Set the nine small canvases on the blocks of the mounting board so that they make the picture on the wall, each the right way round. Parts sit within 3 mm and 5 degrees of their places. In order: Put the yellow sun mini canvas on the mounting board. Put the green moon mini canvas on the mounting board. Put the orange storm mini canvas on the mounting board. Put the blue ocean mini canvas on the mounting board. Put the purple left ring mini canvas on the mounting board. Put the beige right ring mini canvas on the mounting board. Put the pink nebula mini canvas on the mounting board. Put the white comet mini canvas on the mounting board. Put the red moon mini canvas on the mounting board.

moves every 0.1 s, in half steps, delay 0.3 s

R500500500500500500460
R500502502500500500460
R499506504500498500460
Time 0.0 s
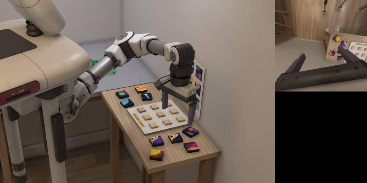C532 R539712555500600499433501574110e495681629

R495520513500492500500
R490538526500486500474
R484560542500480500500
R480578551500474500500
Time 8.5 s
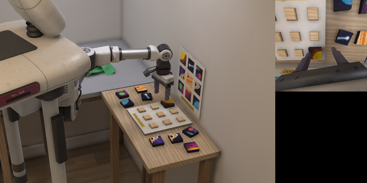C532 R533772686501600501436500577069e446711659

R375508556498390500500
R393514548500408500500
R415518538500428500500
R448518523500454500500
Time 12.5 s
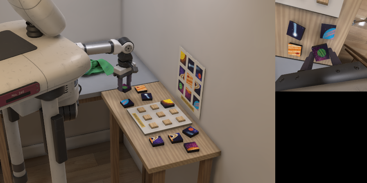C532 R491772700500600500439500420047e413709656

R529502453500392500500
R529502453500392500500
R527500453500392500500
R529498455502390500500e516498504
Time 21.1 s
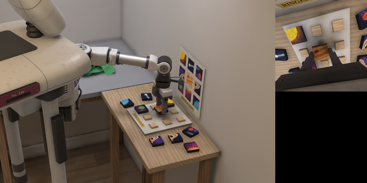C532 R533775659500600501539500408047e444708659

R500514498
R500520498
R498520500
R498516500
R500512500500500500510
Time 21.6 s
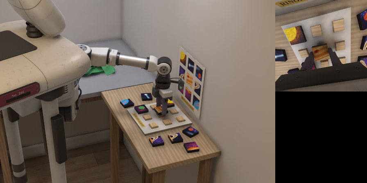C532 R534777659500600500539500408047e444708659

hold
hold
hold
hold
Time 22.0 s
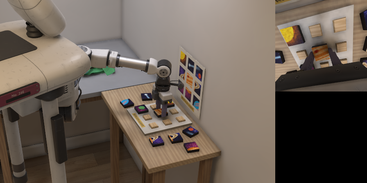C532 R533779659500600500539500408047e444710659

R500500500
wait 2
R500492500
R500484500500502500512
R498474502
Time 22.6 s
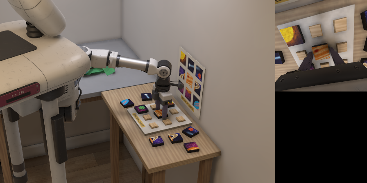C532 R533780659500600500539500408057e444710659

R493470505500506500500
R478472514500522500500
R462478524498540500500
R442486540498564500500
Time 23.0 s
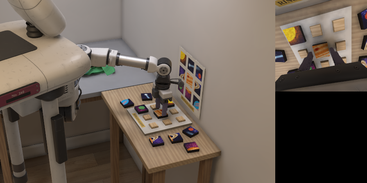C532 R533776659500600500538500407057e444709659

R425494553498584500500
R411500560500596502500
R406502563500602502500
R406506563500602502500
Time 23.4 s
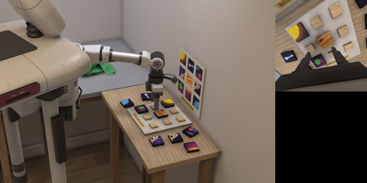C532 R524772665501600500505500400069e436707659

R411510560498598502500
R423516550500584502500
R439518542500568500500
R461516526500544500500
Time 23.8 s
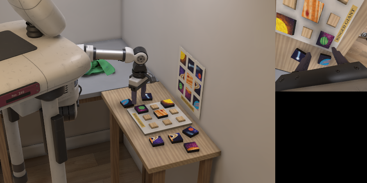C532 R505773678501600500440500420069e420708658

R480512514500522502500
R493508505500508502500
hold
R500500500
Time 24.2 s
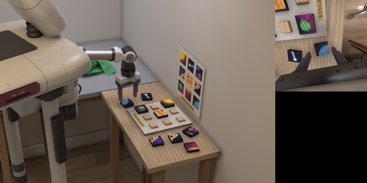C532 R494776685501600500412500452069e410710655

Re498506500
hold
hold
R500508500
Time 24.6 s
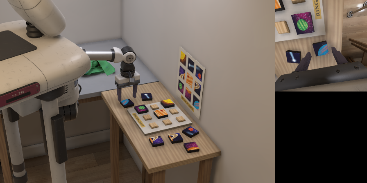C532 R494777686500600500412500453069e410710655

R502518500
R502530498
R502534500
R500528500
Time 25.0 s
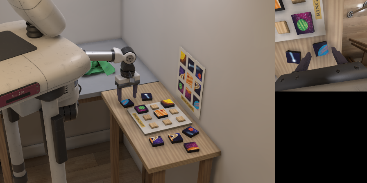C532 R494778685500600500412500453069e409711655

R500518500
R500508500
hold
hold
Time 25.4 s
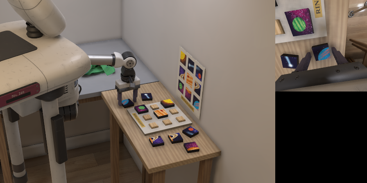C532 R494783686500600500412500453069e410714656

R500500500500500500476
hold
hold
hold
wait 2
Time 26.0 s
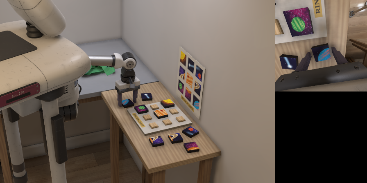C532 R494784685500600500412500453069e410715656

hold
hold
hold
hold
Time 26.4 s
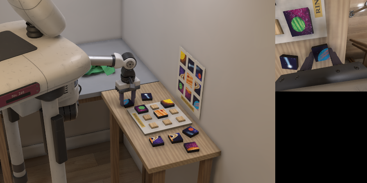C532 R494784685500600500412500453048e410715656

hold
R500490500
R500476500
R500460498
R504452491500494500500
R514454474500478500500
R529462455502460500500
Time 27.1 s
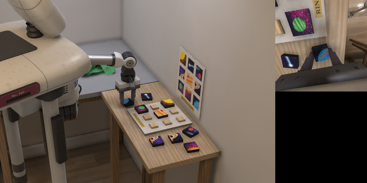C532 R494782686500600500412500453047e410714656

R547478427502436500500
R560492405502416500500
R568500388500404498500
R571502385500398498500e561498512
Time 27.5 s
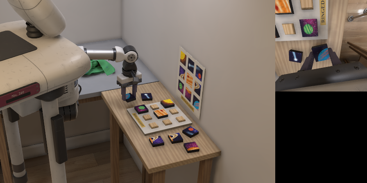C532 R497773681500600500419500441047e411709656

R571504385500398500500e569500511
R570506389500402500500
R558512405500414500500
R546512424500432498500
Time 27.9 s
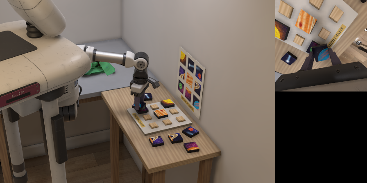C532 R510772660500600501470500405047e421706658

R527512453500456498500
R515508477500478500500
R506506493500490500500
hold
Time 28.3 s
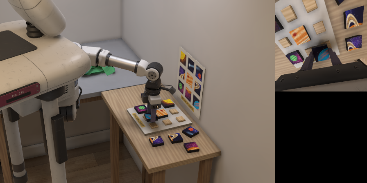C532 R522774640499600500529500404047e435706659

R500500500
hold
R500500500
R500506500
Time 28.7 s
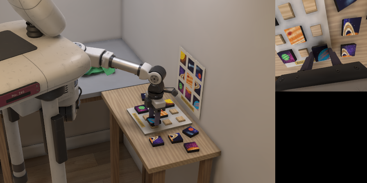C532 R524775637499600500539500408047e438706659

R500512500
R500518500
R500520500
R500516500
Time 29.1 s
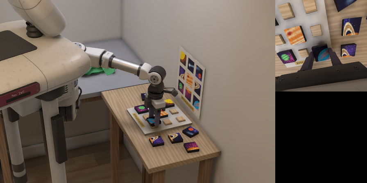C532 R524776637499600500539500408047e438706659

R500510500500502500510
R500506500
hold
hold
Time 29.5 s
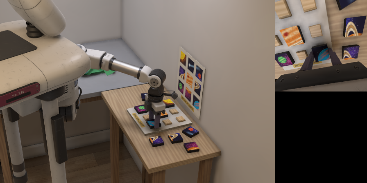C532 R524779637499600500539500408047e438708659

hold
hold
hold
hold
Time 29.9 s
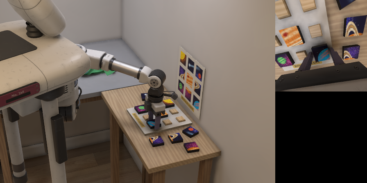C532 R524780637499600500538500408057e439708659

R500492500
R500484500500500500512
R498472498
R500468492
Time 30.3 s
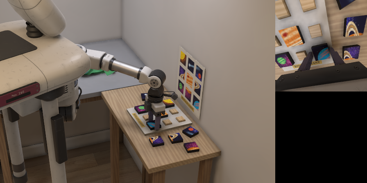C532 R524780637499600500538500408057e439709659

R502470474
R505478450500504500500
R507492426500508500500
R506506409500508500500
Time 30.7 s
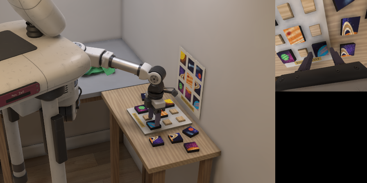C532 R524775636499600500538500408061e438706659

R506514411500506500500
R505518423500506498500
R505516450
R502514472498502500500
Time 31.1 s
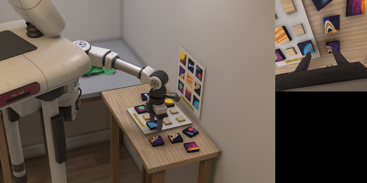C532 R526774620499600500534501406069e444704658

R500508490
hold
hold
hold
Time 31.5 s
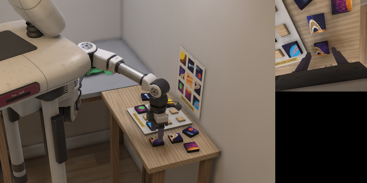C532 R526777611500600500532500405069e450705658

R502508500500502500500
R502518498
R500528498500502500500e502522502
R500532498500502500500
R500528500
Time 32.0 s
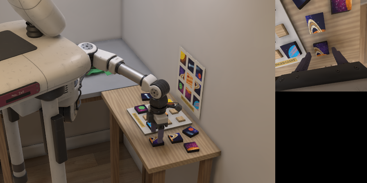C532 R526778611500600500531500405069e450706658

R500518500
R500508500
hold
hold
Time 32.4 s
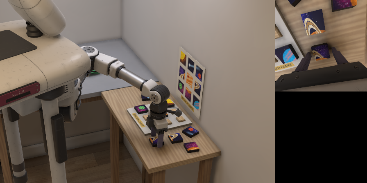C532 R527783611500600500530500405069e451710658

R500500500500500500476
hold
hold
hold
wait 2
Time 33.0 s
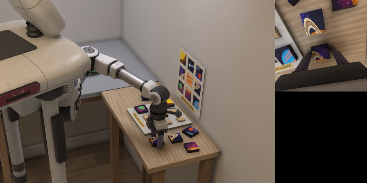C532 R527784610500600500530500405069e451710658

hold
hold
R500490500
R500476500
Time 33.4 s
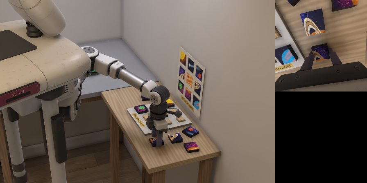C532 R527784611500600500530500405047e451710658

R500460502500498500500
R500452508500494500500
R502454527500480500500
R501462549500464500500
R501478578500442500500
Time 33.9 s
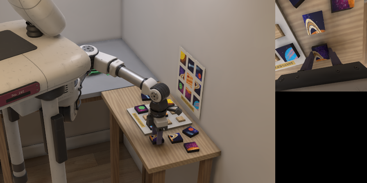C532 R527780611500600500530500405047e451708658

R500492600500426500500
R500500617500414500500
R501502623502408500500
R502500626502408500500
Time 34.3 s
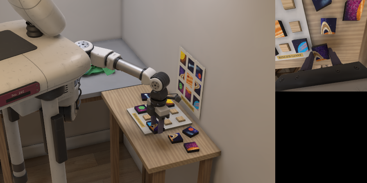C532 R527772620500600500552500415047e446704658

R502500626502408498500e479506501
R501502623502410498500
R500508617502412498500
R500510598502426500500
